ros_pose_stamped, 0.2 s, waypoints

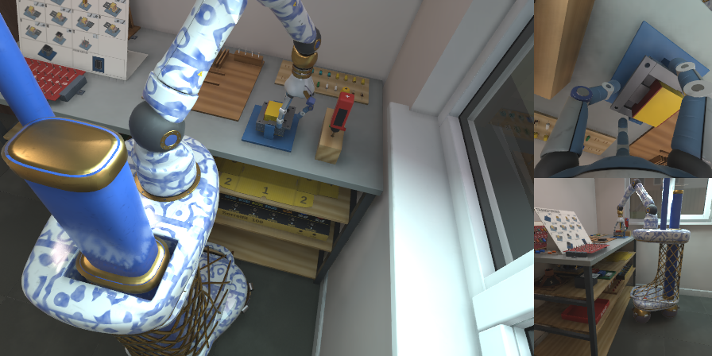R 441 -266 948, -1 -4 -100, 1 100 -4, 95, tips 0 -14 147, 66 38 147, -66 38 147. Base. Camera -395 -291 1628, 62 6 -78, 22 -97 10
pose: {position: {x: 0.4413, y: -0.2656, z: 0.9480}, orientation: {x: -0.003, y: -1.000, z: 0.022, w: 0.006}}
gripper: {position: 0.0950}
thumb: {thumb_x: 0.0000, thumb_y: -0.0136, thumb_z: 0.1468}
index: {index_x: 0.0662, index_y: 0.0380, index_z: 0.1469}
middle: {middle_x: -0.0665, middle_y: 0.0381, middle_z: 0.1468}
base: {forward: 0.0000, left: 0.0000, turn_left: 0.000}

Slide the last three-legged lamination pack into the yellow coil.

pose: {position: {x: 0.4418, y: -0.2772, z: 0.9543}, orientation: {x: -0.001, y: -0.996, z: 0.089, w: 0.005}}
gripper: {position: 0.0949}
thumb: {thumb_x: 0.0000, thumb_y: -0.0131, thumb_z: 0.1464}
index: {index_x: 0.0663, index_y: 0.0381, index_z: 0.1469}
middle: {middle_x: -0.0666, middle_y: 0.0377, middle_z: 0.1474}
base: {forward: -0.0001, left: 0.0000, turn_left: 0.000}
